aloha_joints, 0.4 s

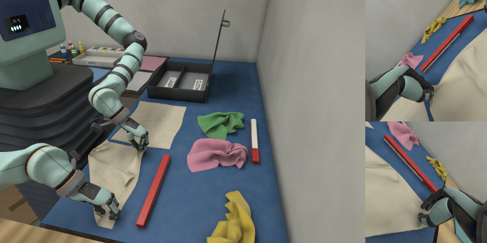R joints 9 51 -43 107 26 -59 72, 390 -272 12, 2 0 -100, 100 4 2, 12, tips 12 28 103, 17 50 104, 3 56 104. L joints 55 13 -90 89 43 -97 133, 385 -42 28, 3 0 -100, -100 -3 -3, 0, tips 12 -33 104, 18 -39 105, 6 -38 105. Torso joints 355. Base. Camera 662 -528 527, -21 79 -58, 97 25 0
[0.952, 0.226, -1.567, 1.546, 0.742, -1.691, 2.313, 0.00, 0.012, -0.033, 0.104, 0.018, -0.039, 0.105, 0.006, -0.038, 0.105, 0.161, 0.895, -0.749, 1.864, 0.451, -1.023, 1.256, 0.15, 0.012, 0.028, 0.103, 0.017, 0.050, 0.104, 0.003, 0.056, 0.104, 0.355, 0.000, 0.000, 0.000]

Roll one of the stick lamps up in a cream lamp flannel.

[0.951, 0.227, -1.567, 1.549, 0.742, -1.695, 2.315, 0.00, 0.015, -0.053, 0.095, 0.016, -0.026, 0.098, 0.004, -0.032, 0.102, 0.149, 0.890, -0.748, 1.863, 0.428, -1.014, 1.260, 0.00, 0.014, 0.040, 0.099, 0.017, 0.042, 0.101, 0.003, 0.049, 0.102, 0.355, 0.000, 0.000, 0.000]
